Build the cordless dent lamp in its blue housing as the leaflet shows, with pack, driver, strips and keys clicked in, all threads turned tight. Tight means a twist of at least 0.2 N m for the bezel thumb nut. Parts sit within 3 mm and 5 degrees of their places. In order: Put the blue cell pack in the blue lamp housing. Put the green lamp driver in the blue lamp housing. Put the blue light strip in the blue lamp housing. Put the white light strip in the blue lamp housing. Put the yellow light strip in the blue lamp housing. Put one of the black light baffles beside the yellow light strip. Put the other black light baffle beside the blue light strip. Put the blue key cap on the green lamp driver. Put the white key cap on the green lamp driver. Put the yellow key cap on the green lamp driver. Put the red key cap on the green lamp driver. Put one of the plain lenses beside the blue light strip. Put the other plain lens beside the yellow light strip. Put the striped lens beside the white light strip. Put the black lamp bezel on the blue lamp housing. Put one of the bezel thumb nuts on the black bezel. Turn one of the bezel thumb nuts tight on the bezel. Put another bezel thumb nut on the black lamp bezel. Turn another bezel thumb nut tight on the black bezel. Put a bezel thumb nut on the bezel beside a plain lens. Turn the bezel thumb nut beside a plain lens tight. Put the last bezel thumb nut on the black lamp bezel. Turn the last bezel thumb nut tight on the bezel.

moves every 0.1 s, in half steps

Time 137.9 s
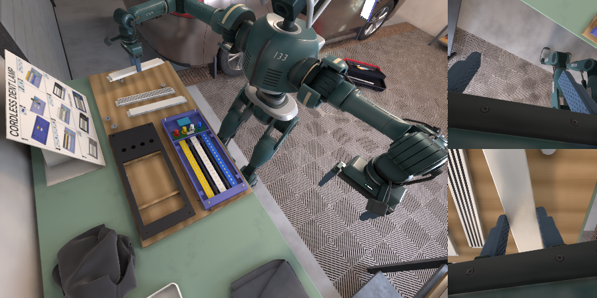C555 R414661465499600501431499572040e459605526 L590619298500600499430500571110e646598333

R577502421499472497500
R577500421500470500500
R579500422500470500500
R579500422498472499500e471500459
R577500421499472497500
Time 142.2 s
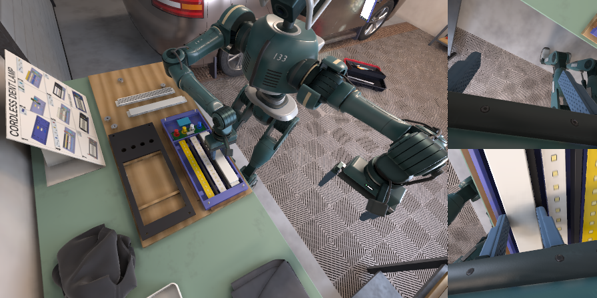C555 R514675361502600499413501450040e467617421 L590619297500600499430500571110e646598333

R503504499502500501500
R503502499
R503502499500500500500
R503504499
hold
hold
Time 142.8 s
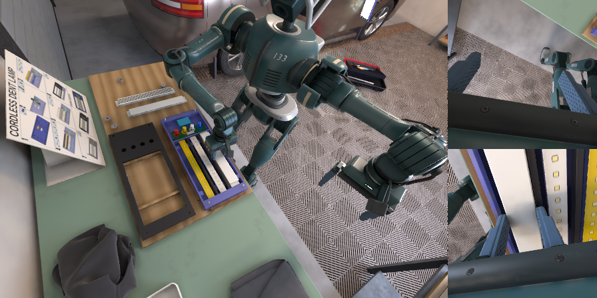C555 R514676361501600499413500450040e468617420 L590619298500600499430500571110e646598333

R502504501500500500510
R502504501500500500508
hold
hold
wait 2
R498484499
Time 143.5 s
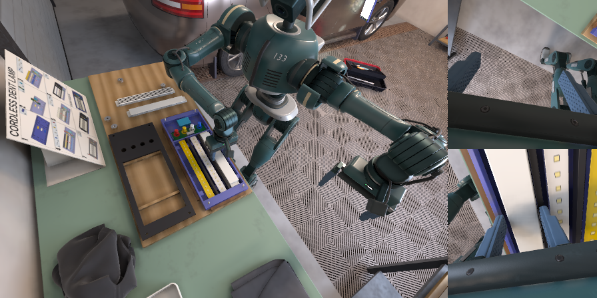C555 R515676361501600499413500450048e468617420 L590619298500600499430500571110e646598333

R498466499
R495450504500498500500
R490446513500492500500
R468460529500480500500
R447482547501468498500
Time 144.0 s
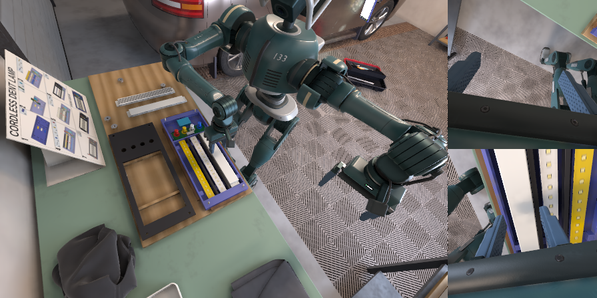C555 R511665364500600499417500444048e464611423 L590619298500600499430500571110e646598333

R429496562500458500500
R421500571500452500500
R419500575502450501500
R417500573502450501500
R417500573502450501500
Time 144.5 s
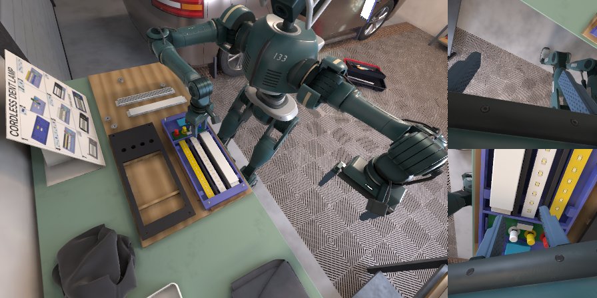C555 R491664383500600499448499414048e449610446 L590619298500600499430500571110e646598333

R418500572503450499500
R420500573501450498500
R419500575500450500500
R417500573502450501500
R417500573502450501500e495490600
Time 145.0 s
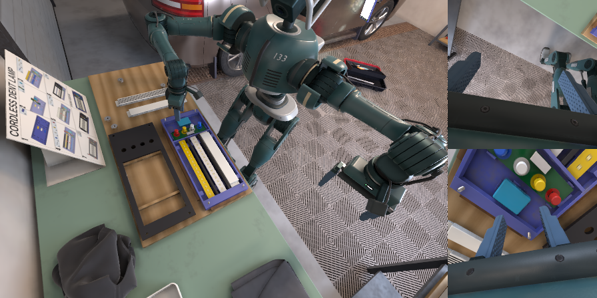C555 R469664403501600499492499400048e442610474 L590619298500600499430500571110e646598333

R418500572500450500500e502490595
R417500573500450500503e508492594
R420502573502450501500e512492587
R422504569502452501500
R439516554502462501500
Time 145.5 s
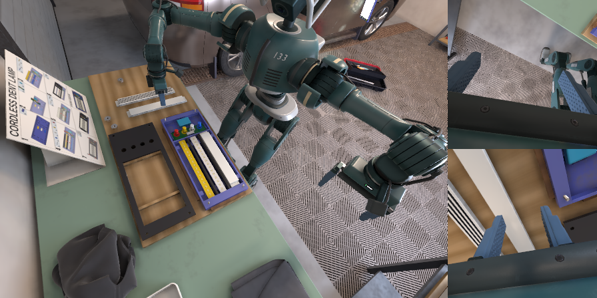C555 R450665421501600500533500406051e445607498 L590619298500600499430500571110e646598333

R457534539500472500500
R477540521
R491536506499496502500
R498524499
R500512500502500501500
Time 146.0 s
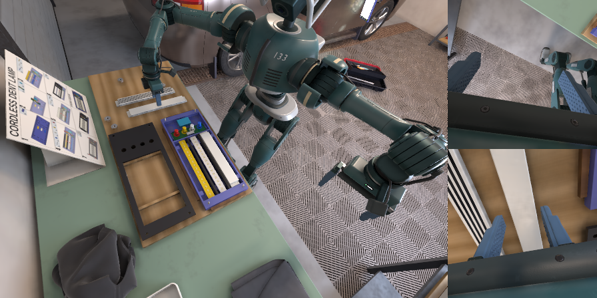C555 R442673428500600499549499413051e447610503 L590619298500600499430500571110e646598333

hold
hold
hold
R500510500
R500522500
R500528500
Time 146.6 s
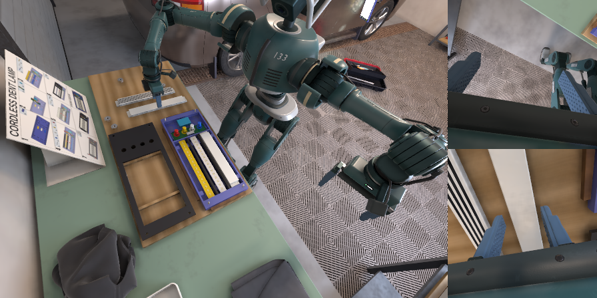C555 R442676428500600500549500413051e446610502 L590619298500600499430500571110e646598333

R500526500
R500518500
R500510500
hold
R500502500
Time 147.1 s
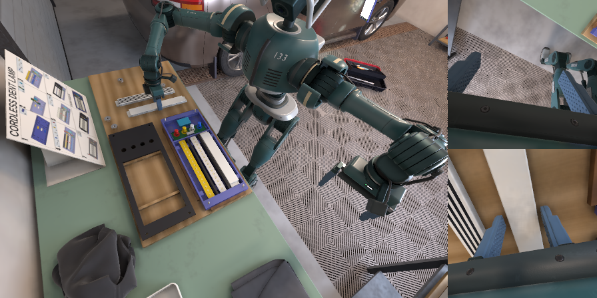C555 R442680428500600500549500413051e446612502 L590619298500600499430500571110e646598333

R500500500500500500460
R500500500500500500460
R500500500500500500460
R500500500500500500490
R500500500500500500490
R500500500500500500490
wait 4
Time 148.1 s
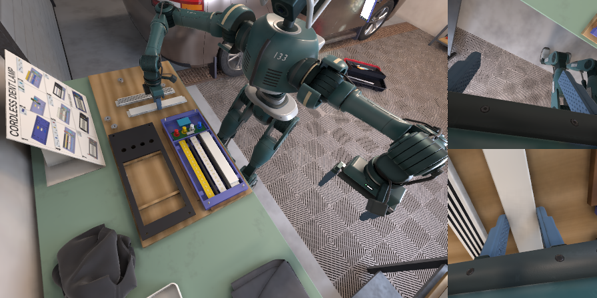C555 R442680428500600500549500413040e446612502 L590619298500600499430500571110e646598333

R500484500
R500464500
R501446498
R503436495500502500500
R510438483500510500500
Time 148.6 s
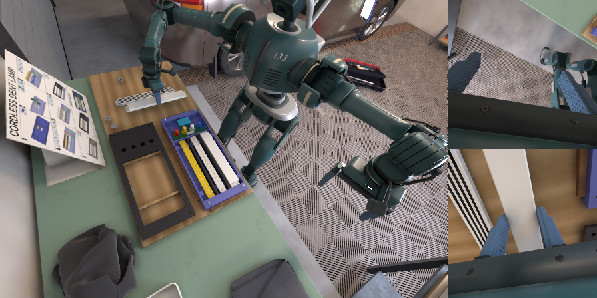C555 R442672428500600500549500413040e446609503 L590619298500600499430500571110e646598333

R524448465500520500500
R540470438500534500500e483486440
R553490418500546500500e481492416
R559498407500550500500
R561500408500552500500
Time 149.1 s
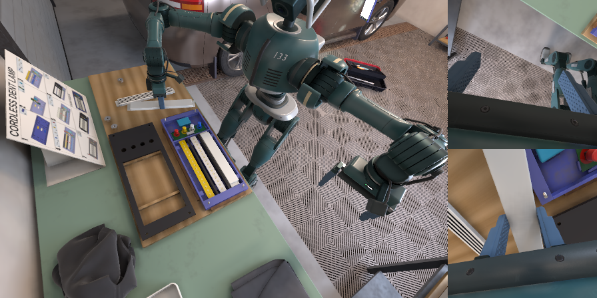C555 R451663413500600500522500402040e442607485 L590619298500600499430500571110e646598333

R562500407500554500500
R562500407498554499500
R562500407497554501500
R562500407499554502500
R562500407500552500500
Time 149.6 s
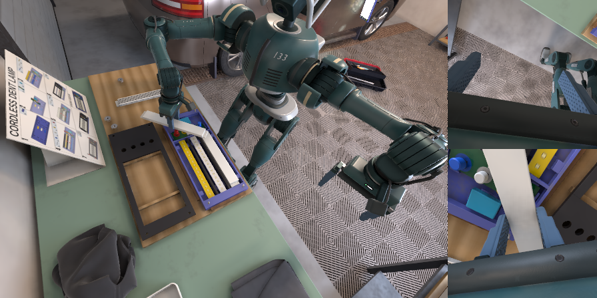C555 R469663385500600501467500406040e445608456 L590619298500600499430501571110e646598333

R560500406498552499500
R560500406497554501500
R562500407497554501500
R561498408499552502500
R556502412500550500500
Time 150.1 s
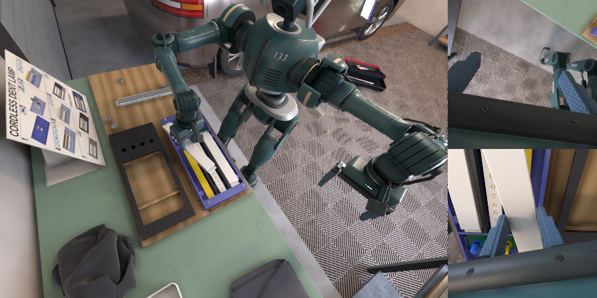C555 R484663362500600500430500429040e458609429 L590619298500600499430501571110e646598333

R545520431498540499500
R529538452497528501500
R512544477497514501500
R502538492
R500524500500500500500
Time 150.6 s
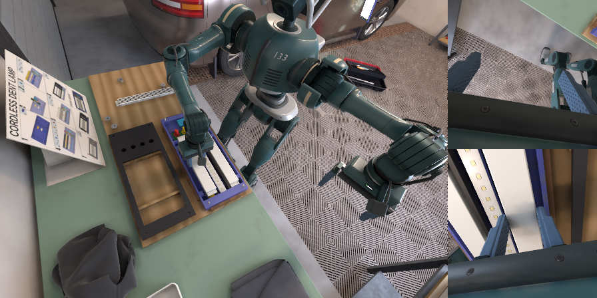C555 R493671348500600500413500450040e468613419 L590619298500600499430500571110e646598333

R498510499
hold
hold
hold
R500502500497500498500
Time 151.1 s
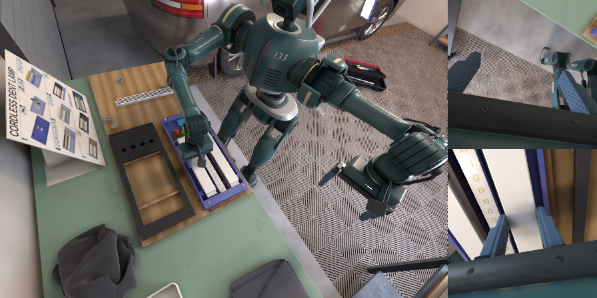C555 R493673348500600500413500450040e468614419 L590619298500600499430500571110e646598333

R501506498495500497500
R499510497495500497500
R500510500
R498508503
R498504503
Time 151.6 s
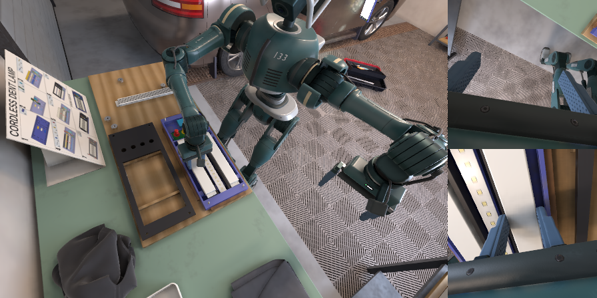C555 R492675348502600497413500450040e467615421 L590619298500600499430500571110e646598333

R498506503502500501500
R500508500503500502500
R498508499505500503500
R497504498
R498502499
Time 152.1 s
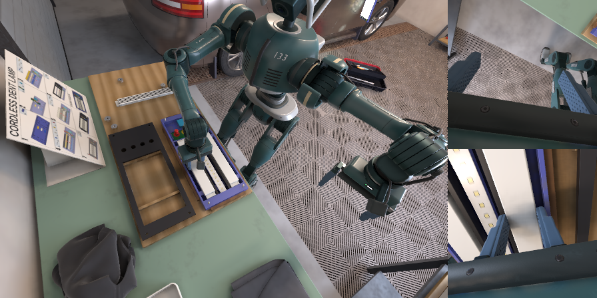C555 R492676348501600500413501451040e468616420 L590619298500600499430500571110e646598333

R498502499
hold
R499502497
hold
R500502500499500502500
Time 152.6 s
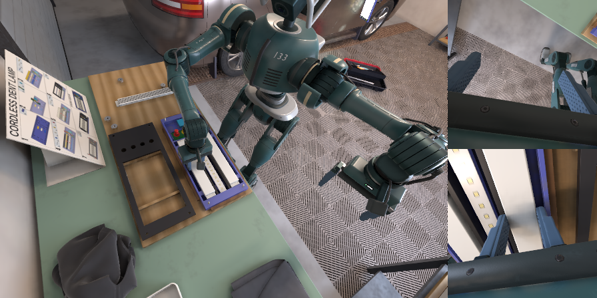C555 R492677348500600500413500451040e469616419 L590619298500600499430500571110e646598334

hold
hold
R498502499500500500510
R498502499500500500508
hold
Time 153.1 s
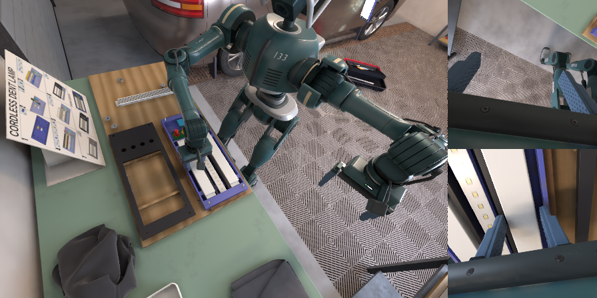C555 R492677348500600500413500451048e468616419 L590619298500600499430500571110e646598333

hold
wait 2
R502482501
R502464501
R497446505500502500500
R490442513500506500500
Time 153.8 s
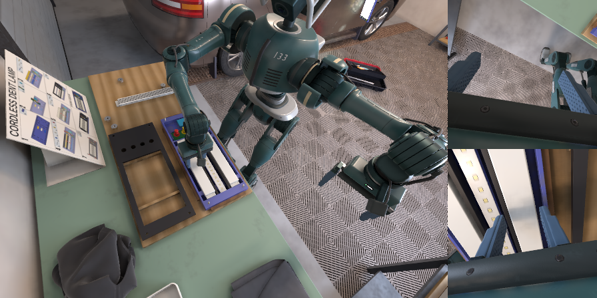C555 R492672348500600499413500451048e467612420 L590619298500600499430500571110e646598333

R474456535500518500500
R455478562501530498500
R440492578501538498500
R435498587500542500500
R434502591500544500500
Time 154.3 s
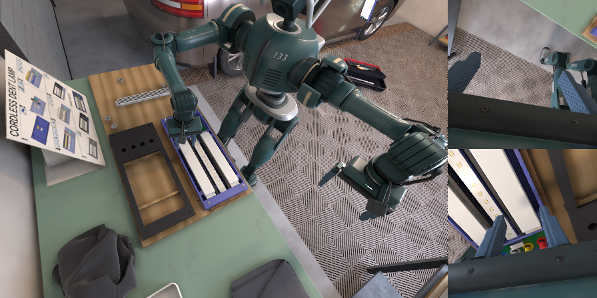C555 R482664363500600499404500473048e454610436 L590619298500600499430500571110e646598334

R433502593501546498500
R431502594503546499500
R432500592503544499500
R433500593503544499500
R433500593500544500500e481494603
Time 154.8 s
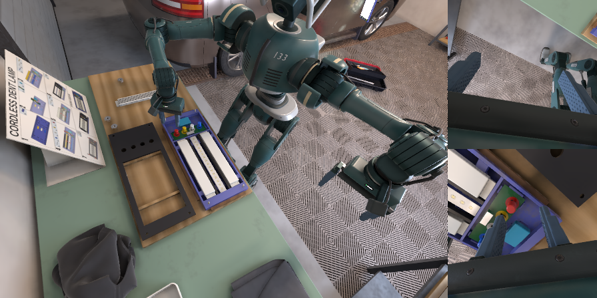C555 R462664390500600499402500519048e443610463 L590619298500600499430500571110e646598333

R433502593500546500500e488488603
R432500592501546498500e496494601
R432500592503544499500e503498594
R433500593502544501500e510496598
R434500591500544500500e516494592
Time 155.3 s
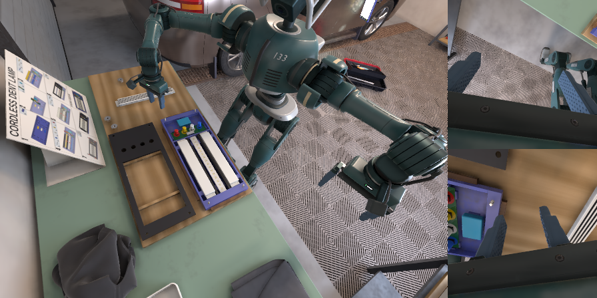C555 R446664413500600500416500554048e443609491 L590619298500600499430500571110e646598333

R432500592500544500503
R432502592502544501500
R437504588502542501500
R450518570500534500500
R462536550500524500500
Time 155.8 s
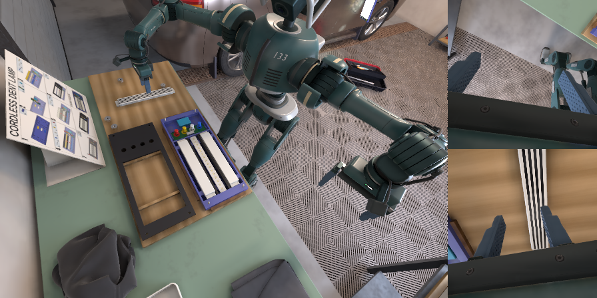C555 R429665438500600500444500583051e450608511 L590619298500600499430500571110e646598333

R480544525503512499500
R492540509502504501500
R500524500
R500510500500500500500
hold
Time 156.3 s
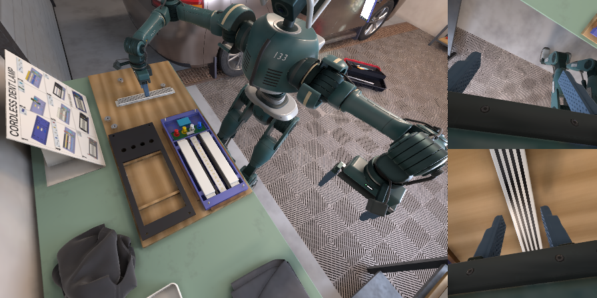C555 R425674443500600500451500587051e451609512 L590619298500600499430500571110e646598333

hold
hold
R500510500
R500522500
R500528500
R500526500
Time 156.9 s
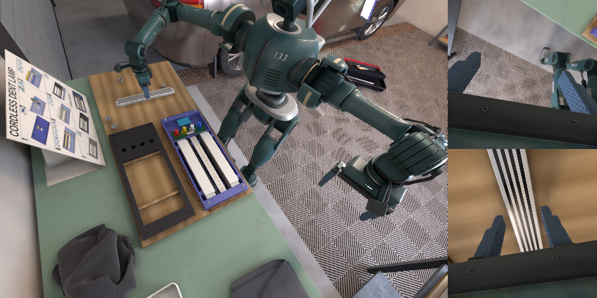C555 R425677443500600500451500587051e450610512 L590619298500600499430500571110e646598333

R500518500
R500510500
hold
hold
R500500500500502500460
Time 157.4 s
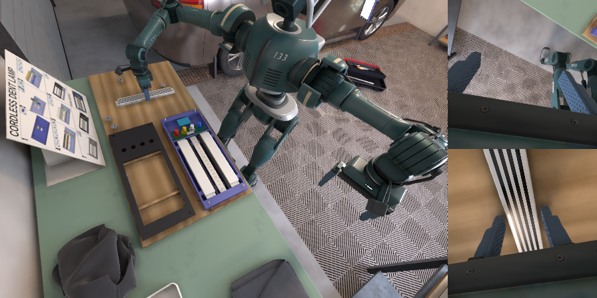C555 R425680443500600500451500587051e450611512 L590619298500600499430500571110e646598333

R500500500500502500460
R500500500500500500460
R500500500500498500460
R500500500500500500490
R500500500500500500490
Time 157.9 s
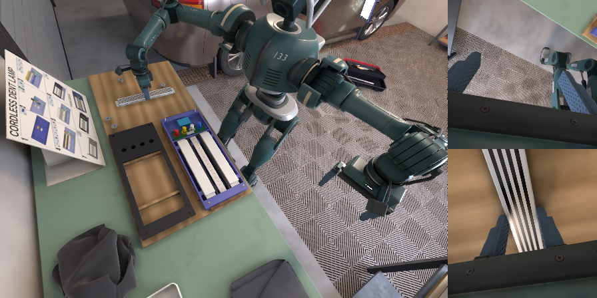C555 R425680443500600500451500587040e450611512 L590619298500600499430500571110e646598333

R500500500500500500490
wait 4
R500484500
R500464500
R500446500
R502436497500498500500
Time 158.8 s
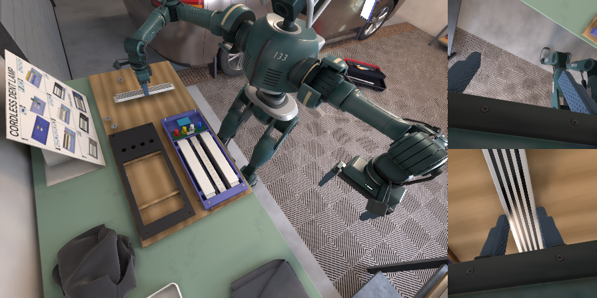C555 R425672442500600500451500587040e451610512 L590619298500600499430500571110e646598333

R513436487500492500500
R527444472500486500500
R544466452500476500500e483488466
R559488435500466500500
R567498426500462500500
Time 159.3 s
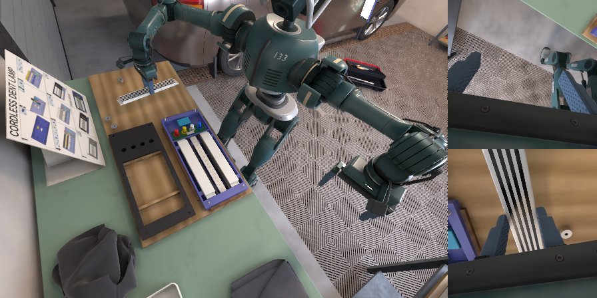C555 R436662431500600500434500575040e448607506 L590619298500600499430500571110e646598333

R568500427500462500500
R568500427500460500500
R567500426500460500500
R568500424499462497500
R567500426499462497500
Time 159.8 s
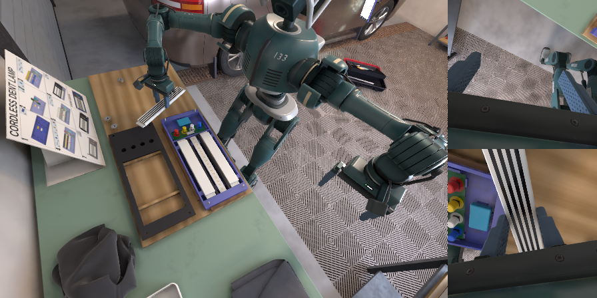C555 R454662410500600500412500547040e443609487 L590619298500600499430500571110e646598333

R568500427500462500500
R568500427499462502500
R567498426500462500500e507498413
R567498426498462499500e514494408
R568500424498462499500
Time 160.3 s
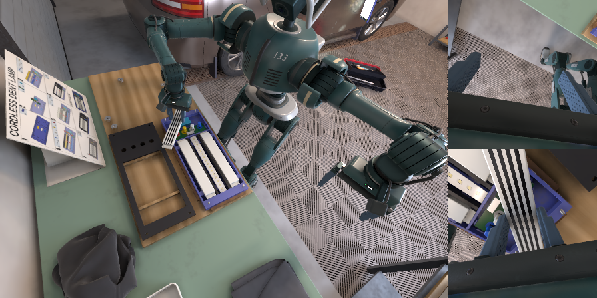C555 R470662392500600500401500516040e443609462 L590619298500600499430500571110e646598333

R568500427500462500500
R568500427500460500500
R567500426498460499500
R567500426498462499500
R568498427497462501500
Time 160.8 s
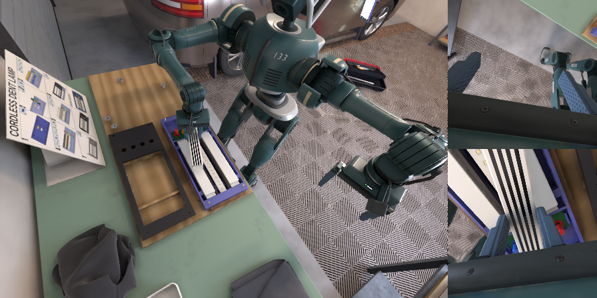C555 R490662370501600501403501475040e453609438 L590619298500600499430501571110e646598333

R568500427499462502500
R565504429500464500500
R551522444498472499500
R535542463498480499500
R516548482
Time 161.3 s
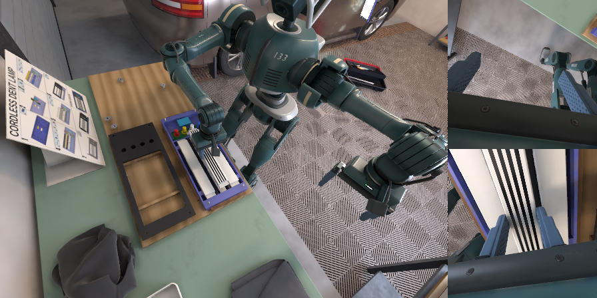C555 R503668355500600501413500451040e466611421 L590619298500600499430500571110e646598333

R504540493
R500524500
R499508502500500500500
R497502501
hold
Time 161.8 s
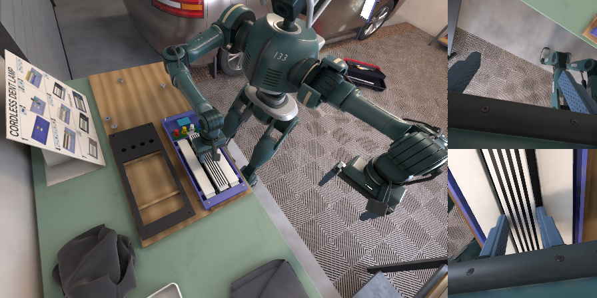C555 R503673355500600500413500451040e467614420 L590619298500600499430500571110e646598333

R500500500
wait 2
R501502498496500500500
R501506498494500499500
R501510498497500498500
R501510498
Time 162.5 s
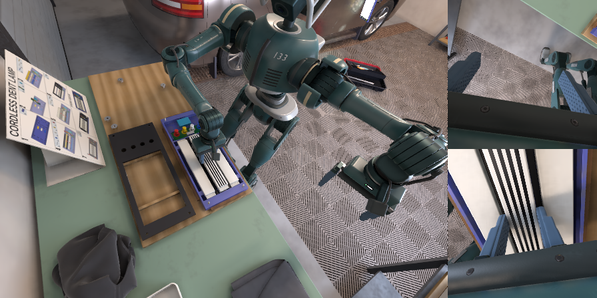C555 R503674354501600498413500451040e466615421 L590619298500600499430500571110e646598333

R499508502498500499500
R497506505
R498506503502500501500
R500508500505500503500
R501508498505500503500
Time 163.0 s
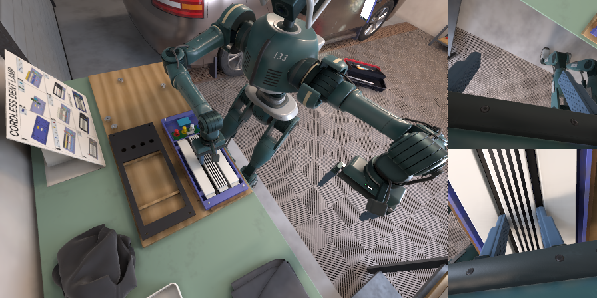C555 R503676355501600499413500451040e467616421 L590619298500600499430500571110e646598333

hold
R501502498
R500502500
R500502500
R500502500500500500500
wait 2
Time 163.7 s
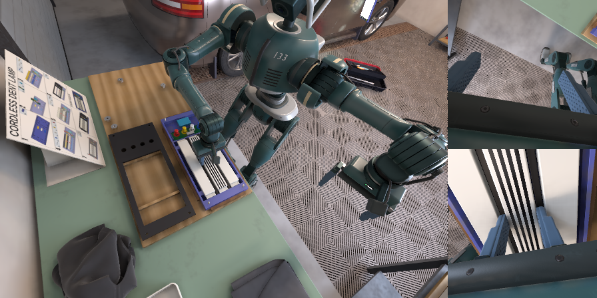C555 R503677355500600500413500451040e467616420 L590619298500600499430500571110e646598333

R500502500500500500510
hold
hold
hold
hold
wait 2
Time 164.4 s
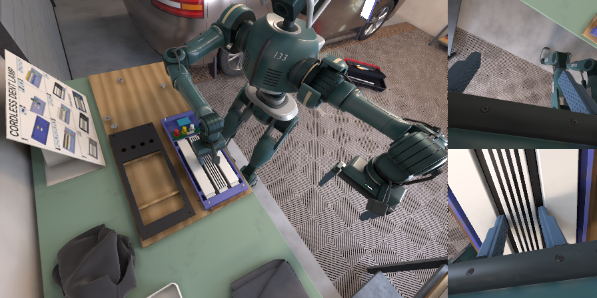C555 R503676355500600500413500451044e467616420 L590619298500600499430500571110e646598333

R500490500500500500497
R500474500
R492460502
R479452504500500500497
R450466505
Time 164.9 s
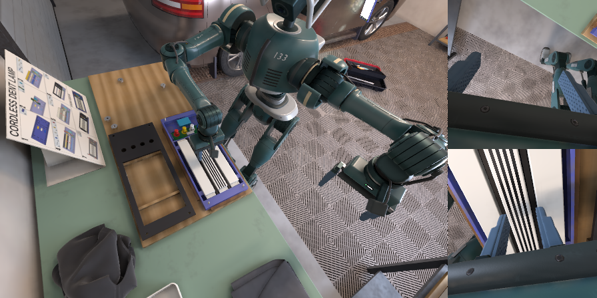C555 R500668355500600499413499451038e466612421 L590619298500600499430500571110e646598333

R423486507501500498496
R405496510
R397498512500500500496
R397500512
R399502511
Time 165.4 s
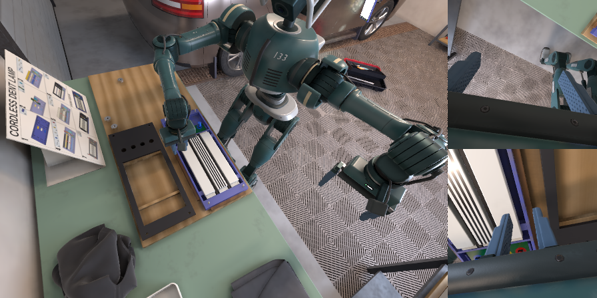C555 R474667358500600500413500451030e457610430 L590619298500600499430500571110e646598333

R413508508
R432518507
R459528505
R483530501500500500497
R498522499
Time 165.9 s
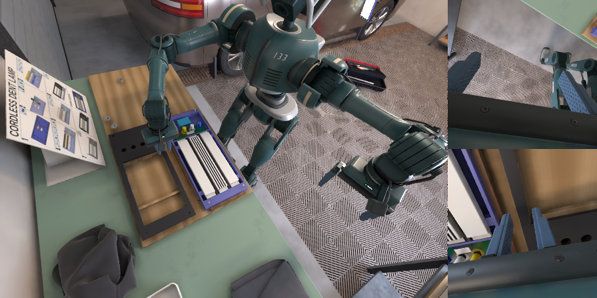C555 R461673360500600500413501451027e455612434 L590619298500600499430500571110e646598333

hold
R500502500
R500500500
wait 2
R501510498
R501520498
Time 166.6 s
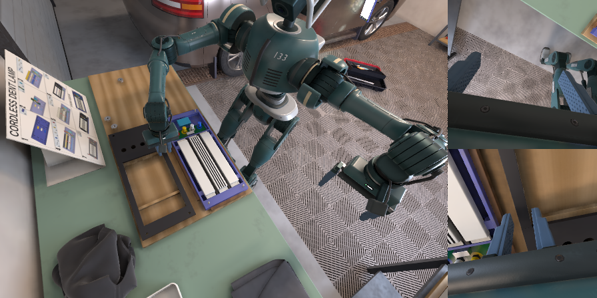C555 R462675359500600500413500451027e455613434 L590619298500600499430500571110e646598333

R501526498
R500524500
R500518500
R500508500499500502500
hold
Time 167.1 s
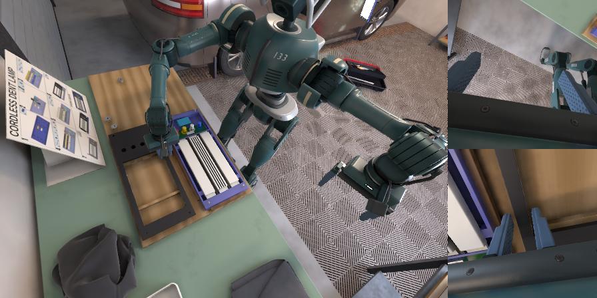C555 R462679359500600500413500451027e456616434 L590619298500600499430500571110e646598333

hold
R500500500
R500500500500500500473
hold
hold
hold
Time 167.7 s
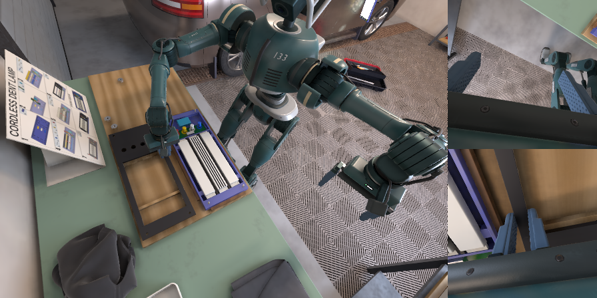C555 R462679359500600500413499451017e456616434 L590619298500600499430500571110e646598333

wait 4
R500486500
R502468501
R502446501
R513438506
R535452519
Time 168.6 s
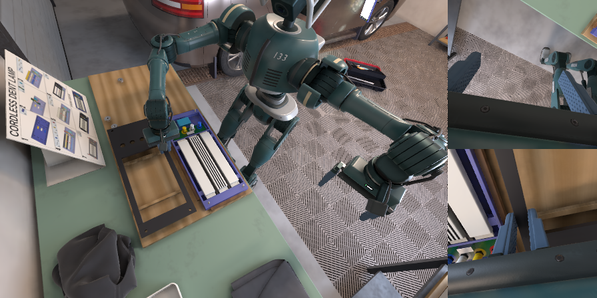C555 R463670360500600500413500451017e455611434 L590619298500600499430500571110e646598333

R560472537
R577488547
R588496552
R591500554
R590500556
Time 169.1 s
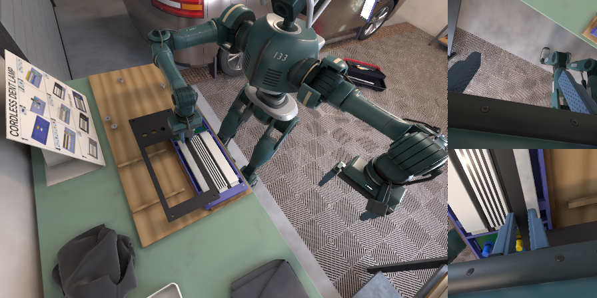C555 R484666372500600500413500451017e451611440 L590619298500600499430500571110e646598333

R593500555
R591502554
R583504549
R569508540
R545516526
